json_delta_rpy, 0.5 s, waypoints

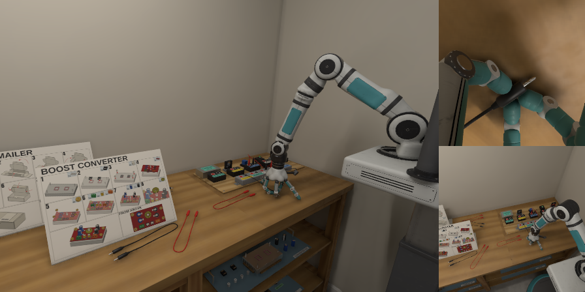R 494 144 0, 0 -2 -100, -9 100 -2, 13, tips 0 -14 133, 113 -37 129, 9 12 133, -9 12 132, -113 -37 129. Base. Camera -198 1065 570, 75 -59 -28, -61 -79 4

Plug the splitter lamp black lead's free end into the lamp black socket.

{"arm": {"position": {"x": 0.1, "y": -0.1, "z": -0.1}, "grip": 0.05, "thumb": {"thumb_x": 0.0, "thumb_y": 3.5, "thumb_z": -1.8}, "index": {"index_x": -5.6, "index_y": 2.0, "index_z": 5.1}, "middle": {"middle_x": -2.2, "middle_y": -2.6, "middle_z": -1.6}, "ring": {"ring_x": 1.7, "ring_y": -2.6, "ring_z": -1.5}, "little": {"little_x": 6.3, "little_y": 2.1, "little_z": 5.3}}}
